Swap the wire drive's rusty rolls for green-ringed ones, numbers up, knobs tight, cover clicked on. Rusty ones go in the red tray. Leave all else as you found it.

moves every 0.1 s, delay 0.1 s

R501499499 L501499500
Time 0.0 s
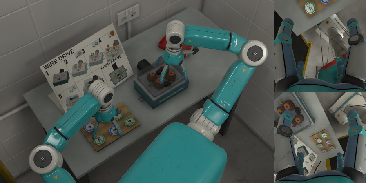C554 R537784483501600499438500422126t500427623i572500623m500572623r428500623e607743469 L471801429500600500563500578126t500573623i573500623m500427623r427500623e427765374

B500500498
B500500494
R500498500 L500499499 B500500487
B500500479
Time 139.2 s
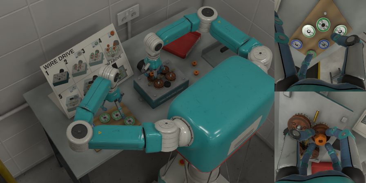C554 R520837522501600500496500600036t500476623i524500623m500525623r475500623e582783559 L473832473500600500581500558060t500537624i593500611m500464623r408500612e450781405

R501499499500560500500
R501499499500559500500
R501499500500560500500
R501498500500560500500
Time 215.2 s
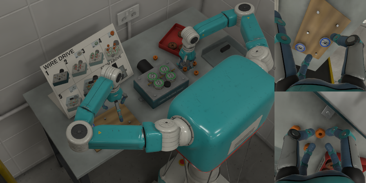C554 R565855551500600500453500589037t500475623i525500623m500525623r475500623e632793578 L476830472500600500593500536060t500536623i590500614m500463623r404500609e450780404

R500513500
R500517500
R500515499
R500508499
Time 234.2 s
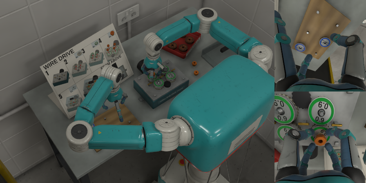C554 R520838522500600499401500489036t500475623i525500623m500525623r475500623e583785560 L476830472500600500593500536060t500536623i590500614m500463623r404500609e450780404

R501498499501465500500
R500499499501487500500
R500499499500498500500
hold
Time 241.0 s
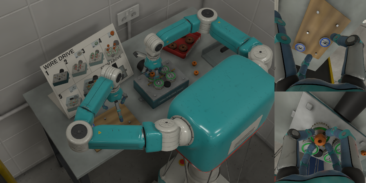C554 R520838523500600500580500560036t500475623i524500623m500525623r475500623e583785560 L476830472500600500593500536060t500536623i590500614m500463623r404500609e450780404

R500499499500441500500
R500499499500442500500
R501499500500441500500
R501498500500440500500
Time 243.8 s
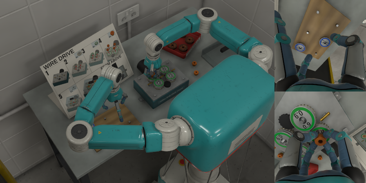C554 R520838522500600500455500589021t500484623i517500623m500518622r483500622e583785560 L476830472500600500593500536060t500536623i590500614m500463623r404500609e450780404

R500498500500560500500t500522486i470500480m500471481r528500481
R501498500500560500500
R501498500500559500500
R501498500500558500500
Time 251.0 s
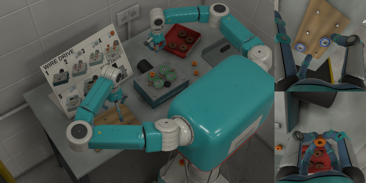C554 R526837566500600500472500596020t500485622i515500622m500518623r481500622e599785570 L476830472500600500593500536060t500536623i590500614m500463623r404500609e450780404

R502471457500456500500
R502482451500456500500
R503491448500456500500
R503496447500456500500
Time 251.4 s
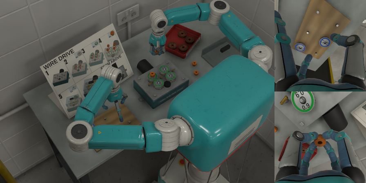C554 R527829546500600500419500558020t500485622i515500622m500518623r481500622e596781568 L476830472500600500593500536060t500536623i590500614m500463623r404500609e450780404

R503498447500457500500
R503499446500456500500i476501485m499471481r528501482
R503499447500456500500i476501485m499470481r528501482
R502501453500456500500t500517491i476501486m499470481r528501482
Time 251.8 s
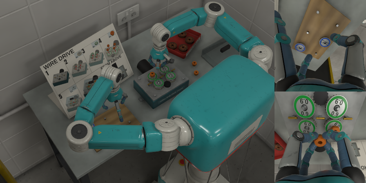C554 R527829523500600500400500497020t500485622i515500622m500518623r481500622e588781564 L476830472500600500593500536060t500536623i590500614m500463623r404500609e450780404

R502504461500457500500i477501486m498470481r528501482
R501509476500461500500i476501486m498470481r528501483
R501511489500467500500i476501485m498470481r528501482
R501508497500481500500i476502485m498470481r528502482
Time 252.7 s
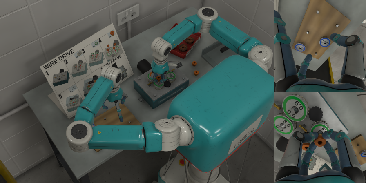C554 R528834512500600500421500438020t500485622i515500622m500518623r481500622e583784560 L476830472500600500593500536060t500536623i590500614m500463623r404500609e450780404

R502503499500505500500i477502486m497470481r528502482
R502503498500513500500t499517490i477502486m497470481r528502482
R501503498500520500500t499517490i477502486m497470481r528502482
R500503499500527500500t499517490i477502486m497470481r528502482
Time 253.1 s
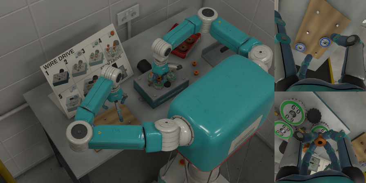C554 R528835512500600500412500453020t500485622i515500622m500518623r481500622e583785560 L476830472500600500593500536060t500536623i590500614m500463623r404500609e450780404

R500503499500532500500t499517490i477502486m497470481r528502482
R500504499500537500500i477502486m497470481r528502482
R500503498500542500500i477503486m497470481r528502482
R500501498500550500500t499517490i477503486m497470480r528502481
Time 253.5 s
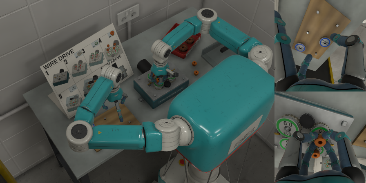C554 R528837512500600500400500505020t500485622i515500622m500518623r481500622e582786559 L476830472500600500593500536060t500536623i590500614m500463623r404500609e450780404

R499500499500555500500t499517490i477503486m497471481r528502482
R499500499500557500500t499517490i477503486m497471481r528503482
R499499499500558500500t499517490i477503486m497471481r527503483
R499499499499558500500t499517490i477503486m497471481r528503482
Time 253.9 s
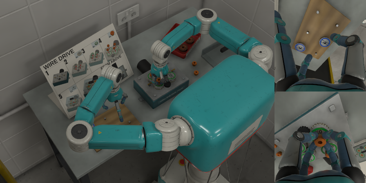C554 R527837511500600501436500577020t500485622i515500622m500518623r481500622e582785559 L476830472500600500593500536060t500536623i590500614m500463623r404500609e450780404

R499499499499558500500t499517490i477503486m497471481r528503482
R499499500500558500500t499516490i477503486m497471481r528503482e500505500
R499499500500558500500t499516490i477503486m497471481r528503482
R499499500500558500500i477503486m497471481r528503482
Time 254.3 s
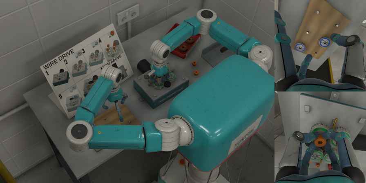C554 R527837512501600500516500599020t500485622i515500622m500518623r481500622e582787559 L476830472500600500593500536060t500536623i590500614m500463623r404500609e450780404

R499499500500558500500t499516491i478503487m497471481r528503483
R500499500500558500500t499516491i478503487m496471481r528503483
R500499501500558500500t499516491i478503487m496471481r528503483
R500499501500558500500t499516491i478503487m496471481r528503482
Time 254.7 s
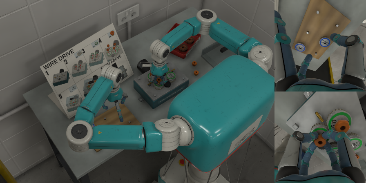C554 R527837512501600500585500552020t500485622i515500622m500518623r482500622e582787559 L476830472500600500593500536060t500536623i590500614m500463623r404500609e450780404

R500499501500558501500t499516491i478503487m496471481r528503482
R501499501500558501500t499516491i478503487m496471481r528503482
R501499500500559500500t499516491i478503487m496471481r528503482
R501499500500559500500t499516491i478503487m496471481r528503482e499505499
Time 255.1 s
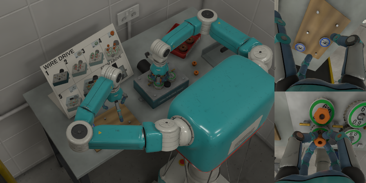C554 R527838513500600499595500470020t500485622i515500622m500518623r482500622e583787560 L476830472500600500593500536060t500536623i590500614m500463623r404500609e450780404

R501499500500558500500t499516491i478503487m496471481r528503482
R501500500500558500500t499516491i478504487m496470481r529503481
R501500500500559500500t499516491i478504487m496471481r528503481
R501499499501558500500t499516491i478504487m496470480r528503481
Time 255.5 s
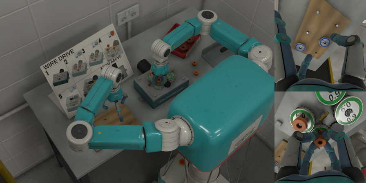C554 R528838512499600499539500408020t500485622i515500622m500518623r482500622e583788560 L476830472500600500593500536060t500536623i590500614m500463623r404500609e450780404

R501499499500557499500t499516491i478504487m496470480r528503482
R501500499500558499500t499516491i478504487m496470480r527503482
R501500499500554500500t499516491i478504487m496471480r527503482
R501499499501534500500t499515491i478504487m496470480r528503482
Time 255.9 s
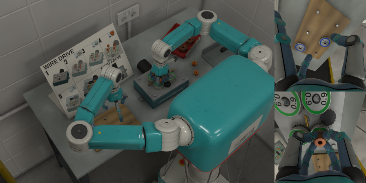C554 R528838512500600500459500409020t500485622i515500622m500518623r482500622e583788560 L476830472500600500593500536060t500536623i590500614m500463623r404500609e450780404

R501499500500513500500t499515492i478504488m496471481r528504483
Rt499515492i478504488m496471481r528504483
Rt499516491i478504487m496471480r528504482
Rt499512494i483502491m498477487r522502488
R501500500500499500500t500504499i494501498m499491497r508501497
R501500500500496500500t500499500i501500500m500501500r499500500
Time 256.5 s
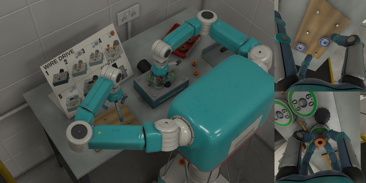C554 R528838512500600500449500414021t500484622i516500622m500518623r481500622e583788560 L476830472500600500593500536060t500536623i590500614m500463623r404500609e450780404

R501500500500488500500t500498500i502500500m500502500r498500500
R500500499501477500500t500497500i503500500m500503500r497500500
R500499499501461500500t500496500i504500500m500503500r497500500
R500498498500448500500t500495500i506500500m500504500r495500500
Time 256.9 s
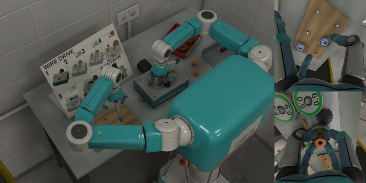C554 R528838512500600500471500404027t500481623i519500623m500522623r478500623e583788560 L476830472500600500593500536060t500536623i590500614m500463623r404500609e450780404

R500498499500442500500t500495500m500503500r498500500
R500499499500441500500i504500500
R500499499500441500500
R500498499500442500500
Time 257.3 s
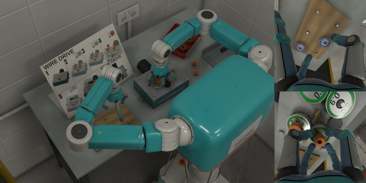C554 R528838512500600500553500415036t500476623i524500623m500525623r476500623e583788560 L476830472500600500593500536060t500536623i590500614m500463623r404500609e450780404

R500498499500441501500r500500501
R500498499500441501500
R501498500500441500500
R501498500500441500500
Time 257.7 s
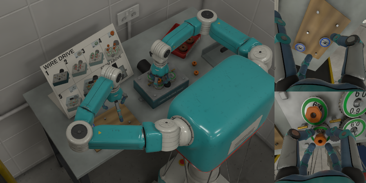C554 R528838512500600500599500485036t500476623i525500623m500525623r475500623e583787560 L476830472500600500593500536060t500536623i590500614m500463623r404500609e450780404

R501499500500441500500
R501499499500441501500
R500498499500441501500
R500498499500440500500
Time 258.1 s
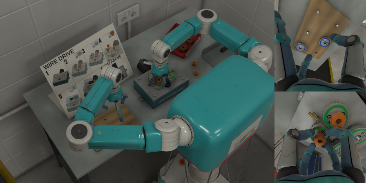C554 R528838512500600500575500566036t500476623i525500623m500525623r476500623e583787560 L476830472500600500593500536060t500536623i590500614m500463623r404500609e450780404

R500499499500441500500
R501499499500441500500
R501498500500441500500
R501498500500441500500
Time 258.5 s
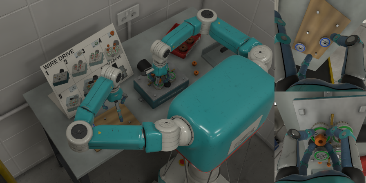C554 R528837512501600500498500600036t500476623i525500623m500525623r476500623e582786559 L476830472500600500593500536060t500536623i590500614m500463623r404500609e450780404

R500499499500441501500
R501499499500440501500
R501499500500441500500
R501498500500441500500
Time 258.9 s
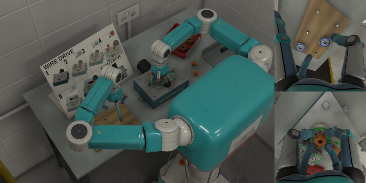C554 R528837512500600500422500562036t500476623i525500623m500525623r476500623e583786560 L476830472500600500593500536060t500536623i590500614m500463623r404500609e450780404

R500498499500441500500
R500498499501441500500
R500499499501441500500
R501499499500445500500
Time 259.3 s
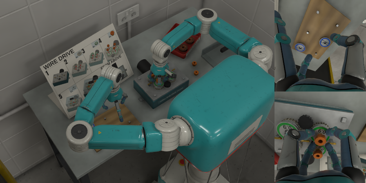C554 R528837512500600501402500481036t500476623i525500623m500525623r476500623e582785559 L476830472500600500593500536060t500536623i590500614m500463623r404500609e450780404

R501499499500465500500
R501499500500487500500
hold
hold
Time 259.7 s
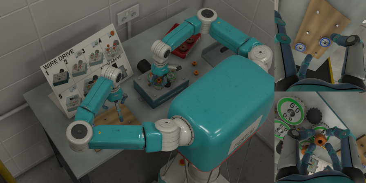C554 R528837512500600500418500442036t500476623i525500623m500525623r476500623e583785560 L476830472500600500593500536060t500536623i590500614m500463623r404500609e450780404

R500498499500501500500t500503501i496500501m500495500r505500500
R500498499500504500500t500504501r506500500
R501499499500512500500t500505500i495500500m500494500r506500500
R501499499500523500500t500506500i494500500m500494500r506500500
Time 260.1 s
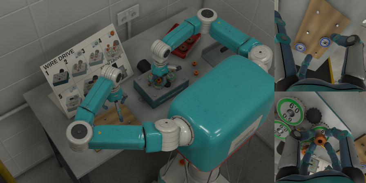C554 R528837512500600500414500449028t500479624i521500624m500521623r480500624e582785559 L476830472500600500593500536060t500536623i590500614m500463623r404500609e450780404

R501499500500539500500t500506500i494500500m500494500r501500500
R501499499500551500500t500504500i494500500m500499500r501500499
R501499499500557500500t500505498i493500497m500493497r508500497
R500499499500559500500t500512493i482500490m500480490r520500490
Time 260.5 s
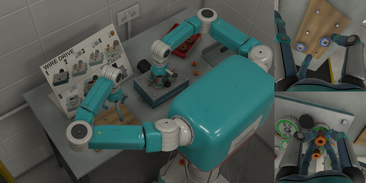C554 R528837512500600500401500515023t500483624i517500624m500519624r481500624e582785559 L476830472500600500593500536060t500536623i590500614m500463623r404500609e450780404

R500499500500560500500t500517490i477500485m500474484r527500485
R501498500500559500500m500475485r525500486e499504499
R501498500500559500500
R501498500500559500500i476500485m500474484r525500485
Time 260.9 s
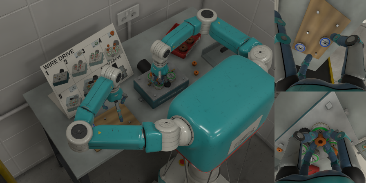C554 R528838512501600500447500585020t500484623i517500623m500517623r483500623e582786559 L475830472500600500593500536060t500536623i590500614m500463623r404500609e450780404

R501498500500560500500t500519489i473500483m500472482r528500483
R501498500500559500500t500521487i471500480m500469479r530500480
R501498500500559500500i470500479m500468478r532500478
R501498500500559500500
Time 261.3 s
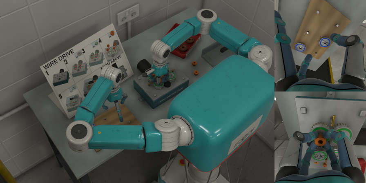C554 R527838512500600500532500595020t500484623i516500623m500517623r483500623e582786559 L476830472500600500593500536060t500536623i590500614m500463623r404500609e450780404

R502498499500559500500
R502498499500559500500
R502498499500559500500
R502498499500559500500
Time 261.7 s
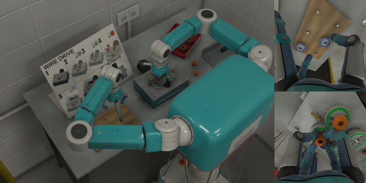C554 R527838512500600499593500537020t500484623i516500623m500517623r483500623e583786560 L475830472500600500593500536060t500536623i590500614m500463623r404500609e450780404

R502498499500559500500e499504499
R502498499500559499500
R501498499500559499500
R501498499500559500500
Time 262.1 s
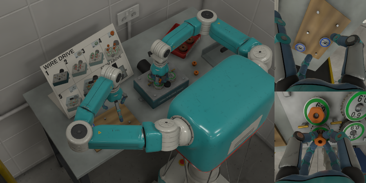C554 R527838512500600499588500453020t500484623i516500623m500517623r483500623e583788560 L476830472500600500593500536060t500536623i590500614m500463623r404500609e450780404

R502498499500559500500
R501498499500559500500
R501498498500559500500
R501498498500559500500
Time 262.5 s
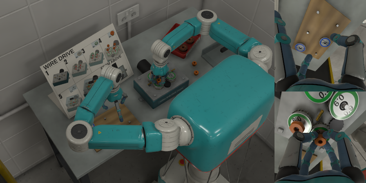C554 R528838512499600500521500402020t500484623i516500623m500517623r483500623e583788560 L476830472500600500593500536060t500536623i590500614m500463623r404500609e450780404

R501498499500559500500r531501479
R501498499500555499500
R501498499500535500500
R501498499500513500500
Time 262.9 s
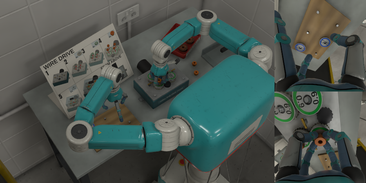C554 R528838512500600500450500413020t500484623i516500623m500517623r483500623e583788560 L476830472500600500593500536060t500536623i590500614m500463623r404500609e450780404

hold
hold
R501498499500499500500t500517491i476501486m500475485r525501486
R501498499500496500500t500506497i491500496m500491496r509500496
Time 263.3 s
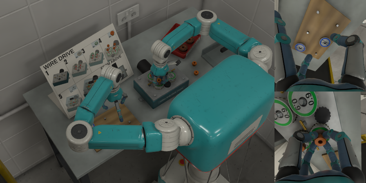C554 R528838512500600500449500414020t500484623i516500623m500517623r483500623e583788560 L476830472500600500593500536060t500536623i590500614m500463623r404500609e450780404

R500498499500487500500t500499500i501500500m500501500r499500500
R500498499500477500500t500498500i502500500m500502500r498500500
R500498499500462500500t500497500i503500500m500503500r497500500
R500499499500449500500t500497499i503500499m500504499r497500499
